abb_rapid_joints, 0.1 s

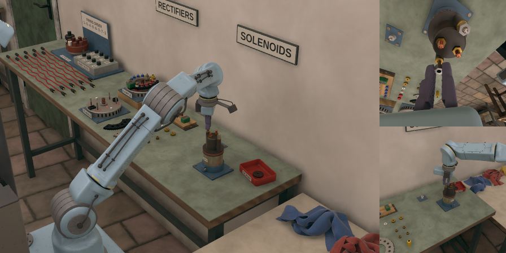R joints 11 45 43 69 -57 92 -129, 653 115 175, 0 0 -100, -74 -67 1, 11. Torso joints 488. Camera -399 -1164 1080, 53 70 -48, 79 -61 -1
MoveAbsJ [10.8,44.7,43.1,69.2,-57.1,92.1,-129.3], vmax, fine, tool0;
g_MoveTo 11.2;
Set_torso [487.7];

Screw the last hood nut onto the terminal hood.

MoveAbsJ [10.9,44.9,43.1,69.9,-56.9,91.1,-128.7], vmax, fine, tool0;
g_MoveTo 6.6;
